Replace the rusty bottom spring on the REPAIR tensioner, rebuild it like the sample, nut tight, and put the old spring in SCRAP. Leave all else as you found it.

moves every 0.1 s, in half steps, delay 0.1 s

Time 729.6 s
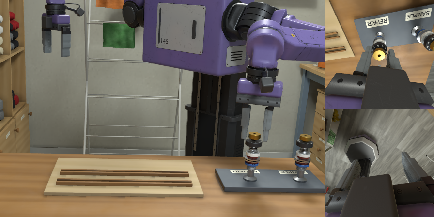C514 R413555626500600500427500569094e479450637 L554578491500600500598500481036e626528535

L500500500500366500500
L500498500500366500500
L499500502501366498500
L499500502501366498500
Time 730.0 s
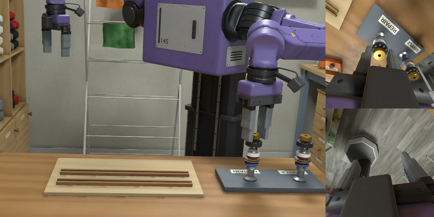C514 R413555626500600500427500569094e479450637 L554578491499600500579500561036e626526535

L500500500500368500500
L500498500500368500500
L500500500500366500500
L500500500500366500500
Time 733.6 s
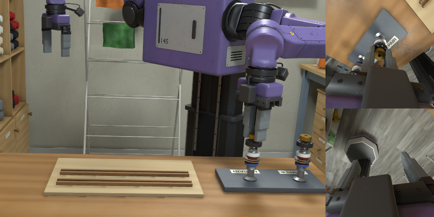C514 R413555626500600500427500569094e479450637 L554578491500600500455500589024e626524534

L500500500500634500500
L500500500500636500500
L500500500500636500500
L500500500500636500500
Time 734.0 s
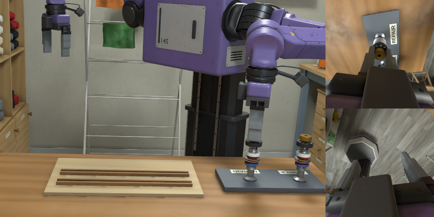C514 R413555626500600500427500569094e479450637 L554578491500600500537500593024e626525534

L500500500501634498500
L500500500501634498500
L500500500501634498500
L500500500500636500500e497514501
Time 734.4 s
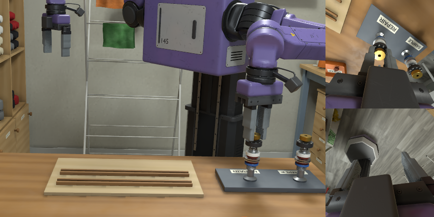C514 R413555626500600500427500569094e479450637 L554578491500600500594500534024e626526534

L500500500500636500500
L500500500500636500500
L500500500500634500500
L500500500500634500500
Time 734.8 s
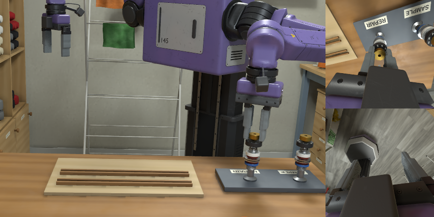C514 R413555626500600500427500569094e479450637 L554578491500600500588500452024e626528535

L500500500500634500500
L500500500500610500500
L500500500500566500500
hold
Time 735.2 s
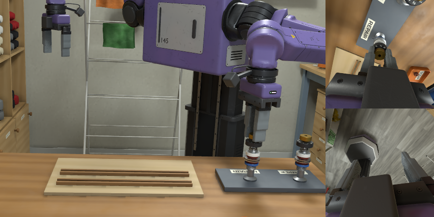C514 R413555626500600500427500569094e479450637 L554578491500600500531500405024e626529535

hold
hold
L500500500500494500512
L500500500500484500500
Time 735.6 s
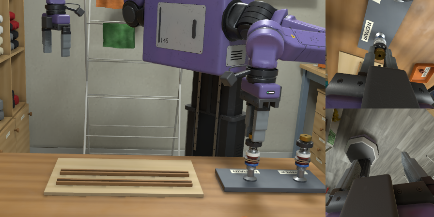C514 R413555626500600500427500569094e479450637 L554578491500600500525500403024e626530535

L500500500500446500500
L500498500500406500500
L500498500500376500500
L500500500500368500500
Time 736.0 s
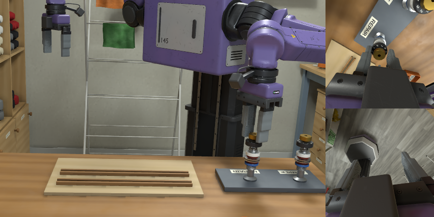C514 R413555626500600500427500569094e479450637 L554578491500600500560501420036e626529535

L500500500500366500500
L500500500501366498500
L499500502501366498500
L500500500500366500500
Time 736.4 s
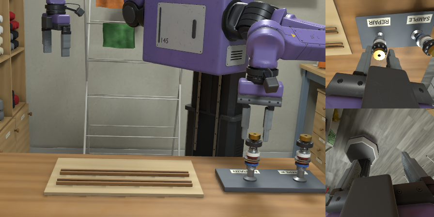C514 R413555626500600500427500569094e479450637 L554578491500600500600500492036e626527535

L500500500500366500500
L500498500500366500500
L499498502501366498500
L500500500501366498500
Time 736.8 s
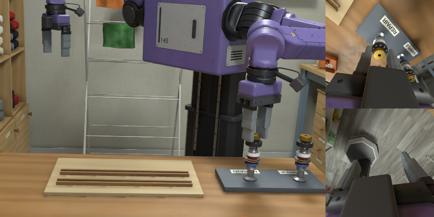C514 R413555626500600500427500569094e479450637 L554578491500600500573500569036e626526535

L500500500500366500500
L500500500500366500500
L499500502500368500500
L500500500500368500500
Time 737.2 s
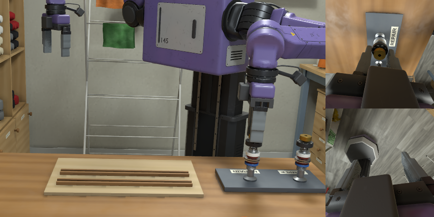C514 R413555626500600500427500569094e479450637 L554578491500600500497500600036e626524534

L500500500500366500500
L500500500500366500500
L500500500500366500500
L500500500500366500500
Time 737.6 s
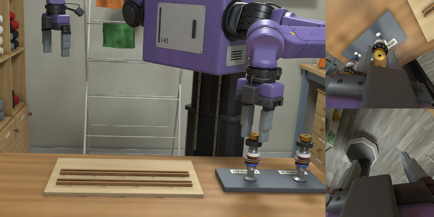C514 R413555626500600500427500569094e479450637 L554578491500600500424500565036e627523534

L500500500500366500500
L499500502500366500500
L500498500500366500500
L500500500500366500500
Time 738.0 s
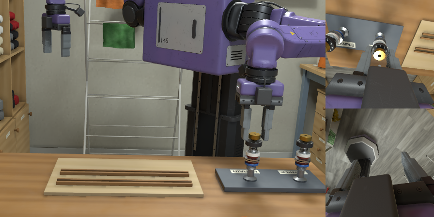C514 R413555626500600500427500569094e479450637 L554578491500600500401500487036e626522534

L500500500500366500500
L502500501500374500500
L500498500500414500500
L500500500500458500500
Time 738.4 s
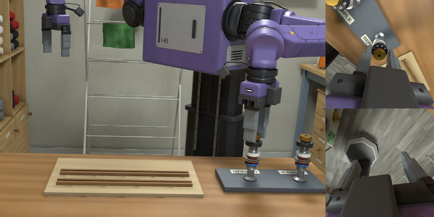C514 R413555626500600500427500569094e479450637 L554578491500600500435500424036e626522534

hold
hold
hold
L499498502500500500464
hold
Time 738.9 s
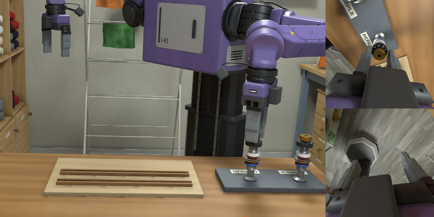C514 R413555626500600500427500569094e479450637 L554578491500600500450500414036e626521534

hold
hold
L500500500500508500500
L500500500500548500500
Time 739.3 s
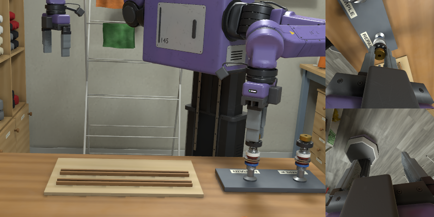C514 R413555626500600500427500569094e479450637 L554578491500600500450500414024e626521534

L500500500500592500500
L500500500500622500500
L500500500500632500500
L500500500500634500500
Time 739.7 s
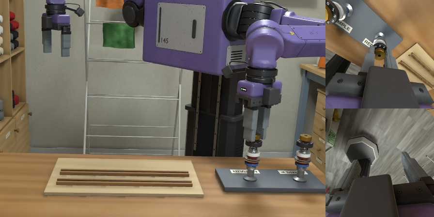C514 R413555626500600500427500569094e479450637 L554578491500600500412500453024e626522534

L500500500500636500500
L500500500500634500500
L500500500500634500500
L500500500500634500500
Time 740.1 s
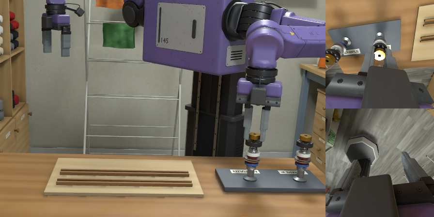C514 R413555626500600500427500569094e479450637 L554578491500600500406500535024e626523534

L500500500500636500500
L502500501500636500500
L502500501500636500500
L502500501500634500500e499512502
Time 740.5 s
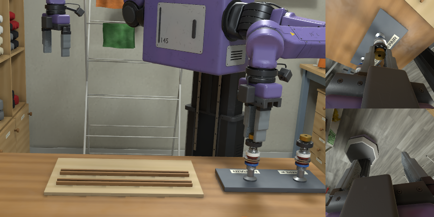C514 R412555626500600500427500569094e479450637 L554578491500600500465500593024e627524534

L500500500500634500500
L500500500501634498500
L500500500501636498500
L500500500500636500500
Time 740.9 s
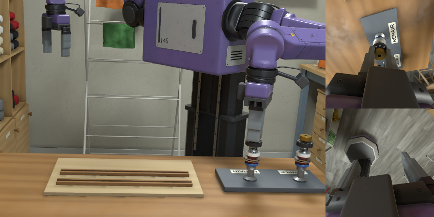C514 R413555626500600500427500569094e479450637 L554578491500600500546500589024e626525534

L500500500500636500500
L502500501500634500500
L502500501500634500500
L500500500500634500500
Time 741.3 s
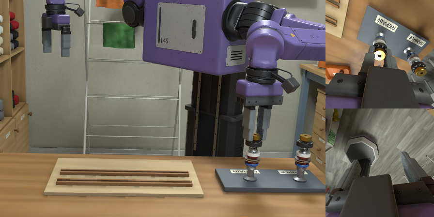C514 R412555626500600500427500569094e479450637 L554578491500600500597500524024e626526535

L500500500500636500500
L500500500500636500500
L500500500500634500500
L500500500500634500500e499516502
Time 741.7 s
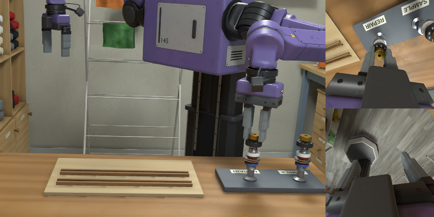C514 R413555626500600500427500569094e479450637 L554578491500600500582500443024e626527535

L500500500500626500500
L500500500500588500500
L500500500500544500500
hold
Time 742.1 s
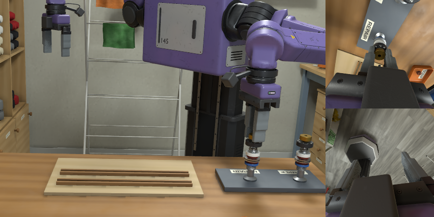C514 R413555626500600500427500569094e479450637 L554578491500600500528500404024e626530535

hold
hold
L500500500500496500512
L500500500500484500500
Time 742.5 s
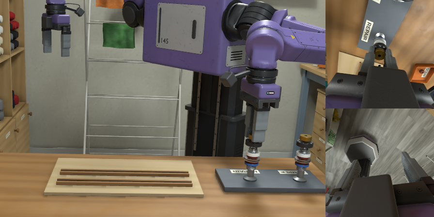C514 R413555626500600500427500569094e479450637 L554578491500600500526500403025e626530535

L500498500500444500500
L500498500500404500500
L500500500500376500500
L500500500500368500500
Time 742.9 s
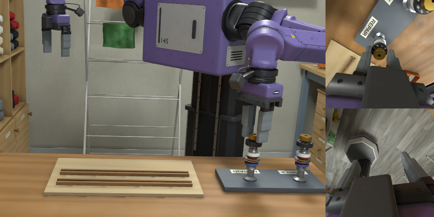C514 R413555626500600500427500569094e479450637 L554578491500600500561500421036e626529535

L500500500500364500500
L499500502500364500500
L500500500500364500500
L500498500500364500500
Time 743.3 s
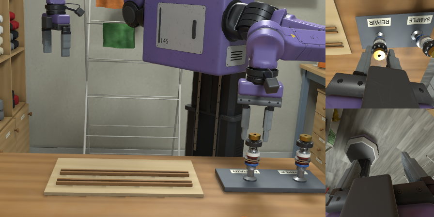C514 R413555626500600500427500569094e479450637 L554578491500600500600500493036e626527535

L500500500501364498500
L500500500501366498500
L500500500501366498500
L500500500500366500500
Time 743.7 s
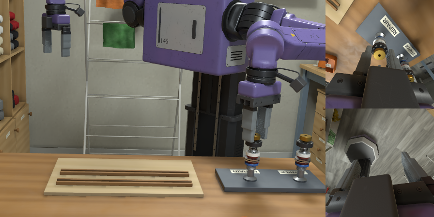C514 R413555626500600500427500569094e479450637 L554578491500600500571500570036e626526534

L499500502500364500500
L499500502500364500500
L499500502500364500500
L500498500500364500500
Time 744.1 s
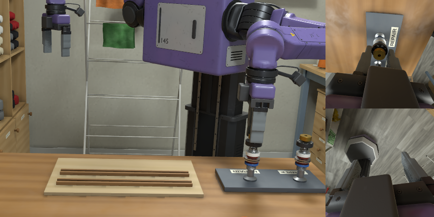C514 R413555626500600500427500569094e479450637 L554578491500600500494500600036e626525534

L500500500500364500500
L500498500500366500500
L500500500500366500500
L500500500500366500500
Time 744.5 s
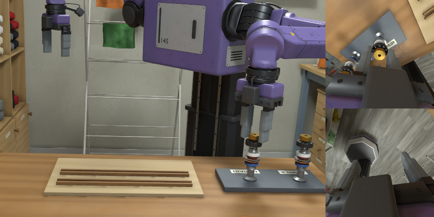C514 R413555626500600500427500569094e479450637 L554578491500600500421500562036e627524534

L500500500500364500500
L500500500500372500500
L500500500500412500500
L500500500500456500500
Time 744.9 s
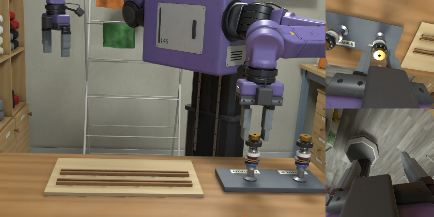C514 R413555626500600500427500569094e479450637 L554578491500600500401500485036e626523534

hold
hold
hold
L502500501500500500464
hold
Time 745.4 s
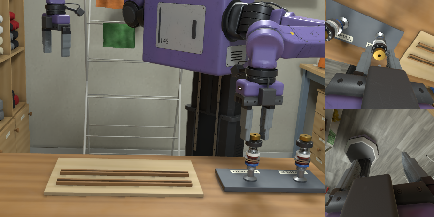C514 R413555626500600500427500569094e479450637 L554578491500600500403500474036e626522534

hold
hold
L499500502500508500500
L499500502500548500500
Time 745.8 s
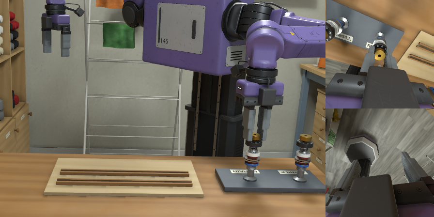C514 R412555626500600500427500569094e479450637 L554578491500600500403500474024e627522534

L499500502500594500500
L500500500500626500500
L500500500500634500500
L502500501500636500500
